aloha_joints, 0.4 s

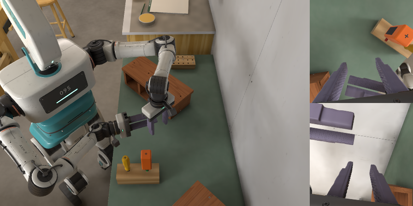R joints 77 7 -112 110 -37 -50 -157, 400 240 217, 48 88 0, 0 0 -100, 40. L joints 101 41 -82 97 -80 104 53, 463 198 255, 0 0 -100, -7 -100 0, 66. Torso joints 366. Base. Camera 877 -251 1180, -43 45 -78, 73 68 -1
[1.760, 0.722, -1.436, 1.690, -1.392, 1.816, 0.931, 0.52, 1.341, 0.126, -1.959, 1.921, -0.639, -0.865, -2.748, 0.31, 0.366, 0.000, 0.000, 0.000]

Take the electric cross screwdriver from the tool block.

[1.739, 0.461, -1.419, 1.494, -1.434, 1.801, 0.475, 0.52, 1.342, 0.126, -1.958, 1.922, -0.638, -0.865, -2.749, 0.31, 0.366, 0.000, 0.000, 0.000]
